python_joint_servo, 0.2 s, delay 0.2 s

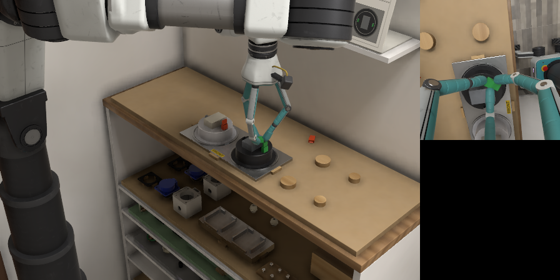R joints 95 58 -119 128 76 -70 -70, 448 -241 965, 0 0 -100, -78 63 0, 13, tips 0 -12 199, 12 7 199, -10 6 199. Torso joints 497. Base. Camera -375 -1000 1688, 56 63 -55, 74 -67 -2
arm.servo_j([1.660, 1.016, -2.075, 2.226, 1.333, -1.213, -1.215])
arm.gripper.move(0.013)
arm.move_thumb(0.000, -0.012, 0.199)
arm.move_index(0.012, 0.007, 0.199)
arm.move_middle(-0.010, 0.006, 0.199)
torso.move(0.497)
base.move(0.000, 0.000, 0.000)

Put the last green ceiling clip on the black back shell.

arm.servo_j([1.691, 0.917, -2.103, 2.184, 1.365, -1.183, -1.779])
arm.gripper.move(0.000)
arm.move_thumb(0.000, -0.007, 0.197)
arm.move_index(0.004, 0.003, 0.196)
arm.move_middle(-0.002, 0.003, 0.196)
torso.move(0.496)
